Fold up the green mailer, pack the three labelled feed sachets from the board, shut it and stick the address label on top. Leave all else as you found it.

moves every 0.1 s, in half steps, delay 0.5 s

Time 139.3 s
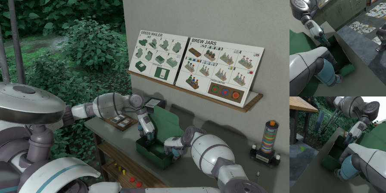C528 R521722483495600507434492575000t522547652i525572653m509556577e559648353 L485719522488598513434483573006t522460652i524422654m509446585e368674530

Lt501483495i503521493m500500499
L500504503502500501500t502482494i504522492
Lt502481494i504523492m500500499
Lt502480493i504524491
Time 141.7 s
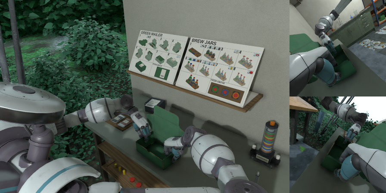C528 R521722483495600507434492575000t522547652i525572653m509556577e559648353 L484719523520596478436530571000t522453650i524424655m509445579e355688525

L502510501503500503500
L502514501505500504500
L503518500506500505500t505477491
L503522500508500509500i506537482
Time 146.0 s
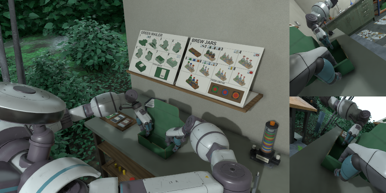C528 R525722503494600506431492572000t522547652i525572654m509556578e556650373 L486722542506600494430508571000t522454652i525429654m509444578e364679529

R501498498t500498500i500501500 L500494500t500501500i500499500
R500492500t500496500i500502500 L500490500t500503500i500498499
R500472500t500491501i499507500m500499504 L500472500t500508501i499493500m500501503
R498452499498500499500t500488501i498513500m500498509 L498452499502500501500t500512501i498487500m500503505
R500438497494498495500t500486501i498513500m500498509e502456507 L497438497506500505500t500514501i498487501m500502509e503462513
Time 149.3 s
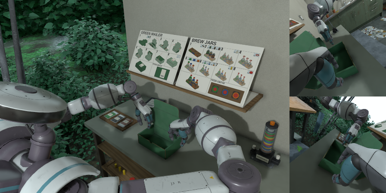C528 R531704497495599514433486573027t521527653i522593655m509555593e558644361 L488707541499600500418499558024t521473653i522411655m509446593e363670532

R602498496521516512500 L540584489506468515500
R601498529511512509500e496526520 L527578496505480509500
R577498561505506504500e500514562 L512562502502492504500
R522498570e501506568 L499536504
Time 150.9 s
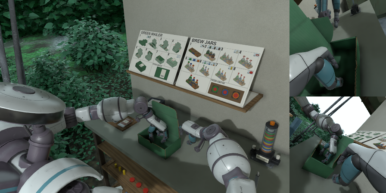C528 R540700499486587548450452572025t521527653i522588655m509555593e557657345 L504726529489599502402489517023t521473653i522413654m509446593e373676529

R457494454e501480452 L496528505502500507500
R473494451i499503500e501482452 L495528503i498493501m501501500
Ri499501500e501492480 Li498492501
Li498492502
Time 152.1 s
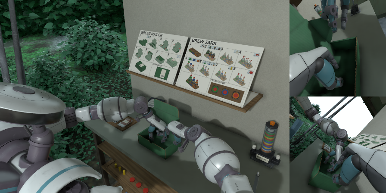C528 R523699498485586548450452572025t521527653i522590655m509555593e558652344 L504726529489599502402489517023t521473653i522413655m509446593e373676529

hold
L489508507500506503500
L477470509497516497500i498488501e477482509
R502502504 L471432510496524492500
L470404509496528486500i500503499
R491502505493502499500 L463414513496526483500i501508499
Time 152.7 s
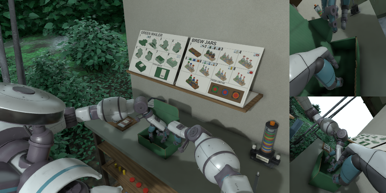C528 R523699498485586548450452572025t521527653i522590655m509555593e558652344 L504726529489599502402489517024t521473653i522412655m509446593e373676529

R481510523480506496500e506462546 L456438528494524479500i501508499
R473516540468510494500e506440578 L450466545492522475500
R470520545465512492500e503428588 L446484556492520472500i500503500
R473518542464514491500 L443490559493520471500
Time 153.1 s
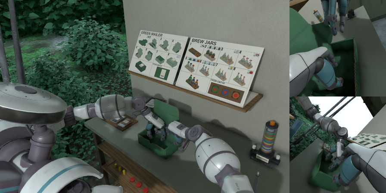C528 R524700499485587548450452572025t521527653i522590655m509555593e558652344 L501720530493600502404492527029t521473653i521401656m509446593e369674530

R473516540464514491500 L443490557493520471500i500501500
R474516538464512491500 L444490555493520471500e451524488
R473518540465512492500 L446490556493518471500e459520490
R477530541467516493500 L455494567493512471500e471522489
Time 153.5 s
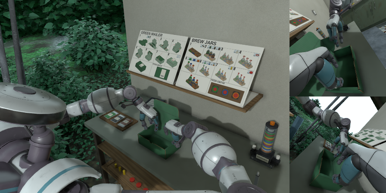C528 R520702503489593535452465580025t521527653i522590655m509555593e559642357 L492706536510599498411510544025t521473653i522409655m509446593e355674531

R482552540471522494500 L470498577487504471500
R488572539477528494500e470488589 L486502587483496473500
R492584538479532493500e468498585 L497504591482492475500
R496578530487526494500e474508566 L520502586487492481500
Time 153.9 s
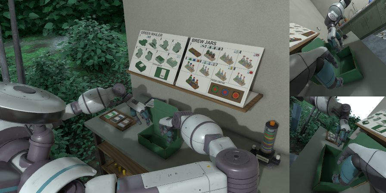C528 R515706510497599514458486589025t521527653i522590655m509555593e557632372 L482703546528596492421527554024t521473653i522411655m509446593e347678529

R499566517e485516537 L551498573
R500546503498502499500e493516518 L569496536
Re499514504 L563498490502498501500
R502530491i499504501 L533502463
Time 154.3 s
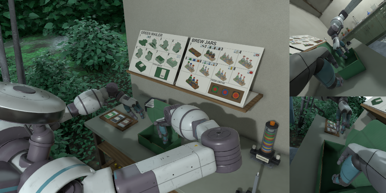C528 R511715517501600493471507596025t521527653i522590655m509555593e551627392 L476702561547587483431548554024t521473653i522411655m509446593e344683527

Ri499504501 L494504456
Ri499504502 L473504457
Ri499505502 L471504453e438512493
Ri499507502 L484502448
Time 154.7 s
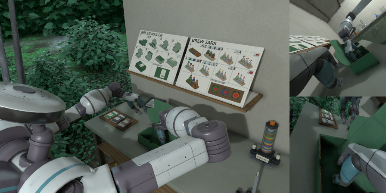C528 R511726522502599487483513598023t521527653i523586654m509555593e547628401 L484701575555581479434557549024t521473653i522411655m509446593e360683527

Ri499508502 L496502445
L509504445
Ri499509502 L521502450
L534502456
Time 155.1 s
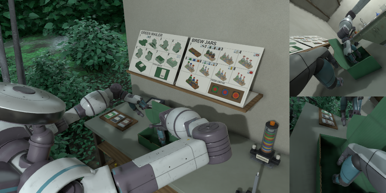C528 R510726522502599488483512598023t521527653i523586653m509555593e548629401 L485701566555581481433556548024t521473653i522411655m509446593e354686526

Ri498510501 L545504462i500497500
Ri498511501 L521502463500502500500e497500500
L468496460i499496500
Ri498512502 L427494479506504505500
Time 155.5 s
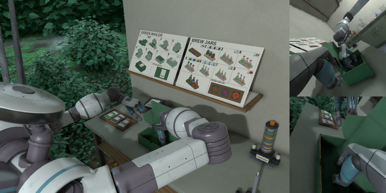C528 R510726522502599489483511598023t521527653i522586654m509555593e548629400 L483701555555581481433556548023t521473653i522413655m509446593e346689524

L417500512515508513500
R502530494i498512502 L439504530516510516500i500500501
Ri498512501 L472506524510506510500i500501500
Li500502500
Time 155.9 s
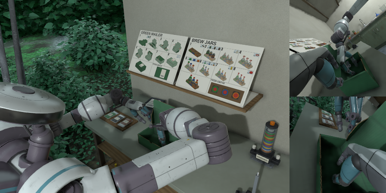C528 R511726522502599489483511598024t521527653i522587654m509555593e548629400 L489701546555581481433556549023t521473653i522412654m509446593e347690524

Ri498513501
hold
hold
Ri498514501
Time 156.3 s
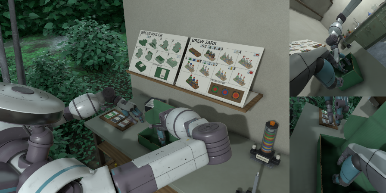C528 R511725521502599489483512598024t521527653i522588655m509555593e548629400 L473700545548587486432547557025t521473653i522409655m509446593e334685524

L505506507
hold
hold
Ri498514501
Ri498515501
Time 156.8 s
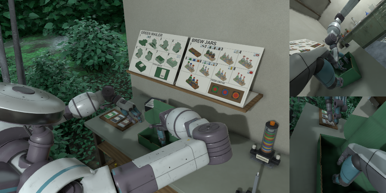C528 R511725521502599489483512598024t521527653i522588655m509555593e548629400 L473700546547587487432546557024t521473653i522411655m509446593e335685524

hold
Lt500505501i500494501
Lt500517503i499481502
Ri498515502 Lt500530501i499469500
Lt500532498i500469497
Lt501524496i501480496
Ri498516501 Lt500512497
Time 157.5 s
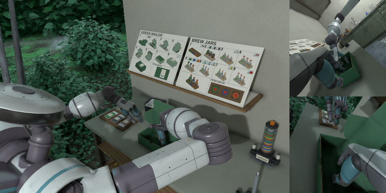C528 R511725521502599489483512598025t521527653i522588654m509555593e548629400 L473700546547587487432546557025t521473653i522410655m509446593e335685524

Lt500505499
hold
hold
R504492483500490500500i498517501 L497510510510502510500t500493502i500502501
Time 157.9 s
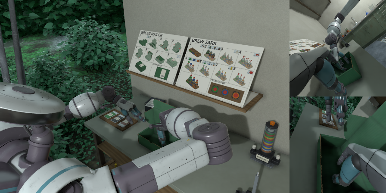C528 R511725521502599489483512598025t521527653i522588655m509555593e548629400 L473700546547587487432546557075t521506654i521376654m509446593e335685524

R507454469507478504500 L493514515520506519500t500489502i500505502e507462516
R508418465515472504500i499505500 L491510514526506524500t500487501i500508502
R508402462516470503500i501489499e524486427 L488506508528506526500t500489500i500510501
R507422454517470501500i502486499e523496425 L485508509527506527500t500491500i500509500
R511448449518470500500e522506420 L486512514525506526500t500491500i500507499
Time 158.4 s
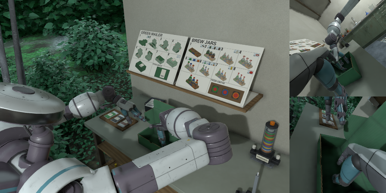C528 R511725521502599489483512598025t521527653i522588655m509555593e548629400 L473700546547587487432546557085t521514652i522371653m509446593e335685524

R515474445518470497500 L485518524522504523500t500491499i499507499
R517478442518470497500i500498500 L480518533517502520500t500490494i499508499
R515482437519470495500 L468518554507498514500t501490488i500510496
R517482439519472495500 L456522572500494510500t502490484i501510490
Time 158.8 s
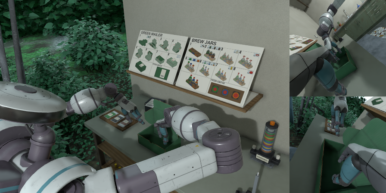C528 R512712515502600497466503594031t521526653i521600656m509555593e553627387 L471703550533595500429525566066t522500654i522381656m509446593e337677528

R528482435514474496500e507524420 L450526586494494508500t501495489i502510485e499492502
R543482432509476495500e504516420 L450528589492492506500t501495491i503509485e503492503
R557480428504480495500e501512423 L453526588494492508500t501494495i500501502e507490504
R557482428501482496500e499510429 L454530581495492506500t501488495i500504505m500500497e512494505
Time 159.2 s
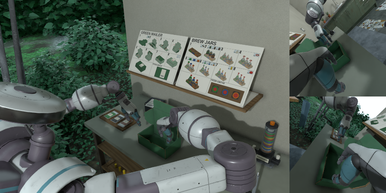C528 R515704505503599511447492584026t521526653i522590655m509555593e557630371 L466706555517598514429502570048t522487652i521392655m509446593e339672530

R539486452 L465544567496494505500t500499500i501502496m499500500
R515496481498496499500 L475556549499496504500t500502500i501501492
L490544528499498504500i501498494
R500502503 L495520512t500499500i500500501
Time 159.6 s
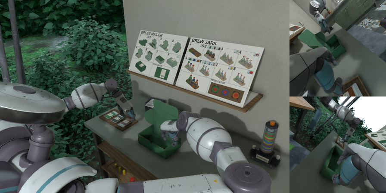C528 R521700492504597523432486572025t521527653i522589655m509555593e559635353 L456711571511599511426501567031t524477636i524407639m509446593e339670530

Lt501492498i501507500m501500497
L501498496t500501501i500502499m501500500
Lt500499500i500501498m500500499
Lt500505501i500497499m500500502
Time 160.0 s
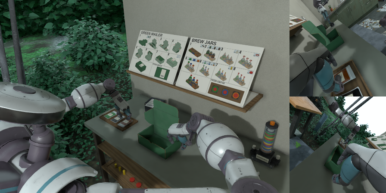C528 R529697482504597524426487566025t521527653i522589655m509555593e559636343 L449719585507599508423500564024t524472633i525410637m508446592e343671531

L500502500t500503500
R500498500 L500498497i500499500
hold
L500498497
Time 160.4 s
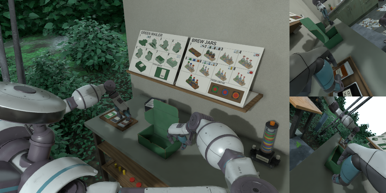C528 R529697482505597524426488566025t521527653i522589655m509555593e559636344 L448722586506599508423500563019t525469632i525413636m509446591e343672531

hold
hold
L506526502
L513548503
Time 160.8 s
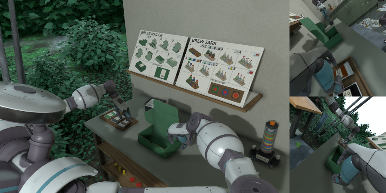C528 R529697482505597523426488566025t521527653i522589655m509555593e559636343 L448722586506599508423500563025t524473633i525410635m509446593e343672531

L512554502
L507536504
L502520501
hold
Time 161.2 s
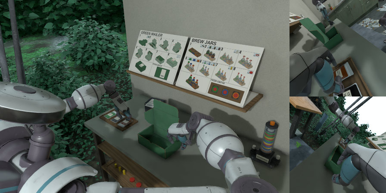C528 R529697482505597524426488566025t521527653i522589655m509555593e559636343 L448722586506599508423500563025t524474633i525410635m509446593e343672531

hold
hold
Li500499501
L499508502t500501501
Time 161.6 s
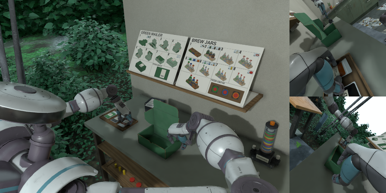C528 R529697482505597523426488566025t521527653i522589655m509555593e559636343 L450730586506599508423500563025t524474633i525410635m509446593e346675530

L499510502
hold
hold
Lt500500501
Lt500496500i500503501
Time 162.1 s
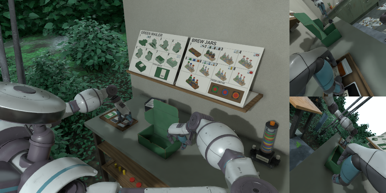C528 R529697482505597524426488566025t521527653i522589655m509555593e559636343 L450730586507599508423500563025t524474633i525410635m509446593e346676530

Lt500492500i501507501
Lt500489500i501510501
Lt500490500i501512500
Li501512500
Lt500495500i502513500
